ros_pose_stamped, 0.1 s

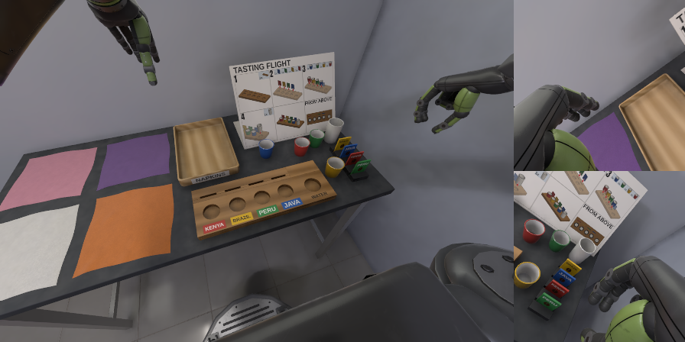R 328 -519 280, 0 0 -100, 100 -4 0, 26, tips 15 26 124, 23 67 125, 6 67 125, -10 40 66, -22 39 59. L 588 51 372, 0 0 -100, -100 0 0, 96, tips 15 12 123, 21 -106 124, 4 -106 125, -13 -107 122, -28 -104 102. Base. Head -18 50. Camera 95 -26 552, 61 -20 -77, -31 -95 0
right_pose: {position: {x: 0.3283, y: -0.5188, z: 0.2798}, orientation: {x: -0.720, y: -0.694, z: 0.002, w: 0.001}}
right_gripper: {position: 0.0262}
right_thumb: {thumb_x: 0.0152, thumb_y: 0.0256, thumb_z: 0.1242}
right_index: {index_x: 0.0235, index_y: 0.0666, index_z: 0.1253}
right_middle: {middle_x: 0.0059, middle_y: 0.0669, middle_z: 0.1251}
right_ring: {ring_x: -0.0102, ring_y: 0.0404, ring_z: 0.0661}
right_little: {little_x: -0.0215, little_y: 0.0388, little_z: 0.0592}
left_pose: {position: {x: 0.5878, y: 0.0513, z: 0.3719}, orientation: {x: -0.707, y: 0.707, z: 0.001, w: 0.000}}
left_gripper: {position: 0.0960}
left_thumb: {thumb_x: 0.0151, thumb_y: 0.0120, thumb_z: 0.1231}
left_index: {index_x: 0.0211, index_y: -0.1056, index_z: 0.1242}
left_middle: {middle_x: 0.0040, middle_y: -0.1062, middle_z: 0.1253}
left_ring: {ring_x: -0.0125, ring_y: -0.1069, ring_z: 0.1215}
left_little: {little_x: -0.0281, little_y: -0.1044, little_z: 0.1022}
base: {forward: 0.0000, left: 0.0000, turn_left: 0.000}
head: {pan: -0.314, tilt: 0.871}

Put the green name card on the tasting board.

right_pose: {position: {x: 0.3517, y: -0.5135, z: 0.2473}, orientation: {x: -0.723, y: -0.691, z: 0.000, w: -0.002}}
right_gripper: {position: 0.0179}
right_thumb: {thumb_x: 0.0152, thumb_y: 0.0336, thumb_z: 0.1222}
right_index: {index_x: 0.0235, index_y: 0.0627, index_z: 0.1243}
right_middle: {middle_x: 0.0060, middle_y: 0.0629, middle_z: 0.1241}
right_ring: {ring_x: -0.0102, ring_y: 0.0404, ring_z: 0.0651}
right_little: {little_x: -0.0215, little_y: 0.0388, little_z: 0.0582}
left_pose: {position: {x: 0.5877, y: 0.0512, z: 0.3719}, orientation: {x: -0.707, y: 0.707, z: 0.000, w: 0.000}}
base: {forward: 0.0000, left: 0.0001, turn_left: 0.000}
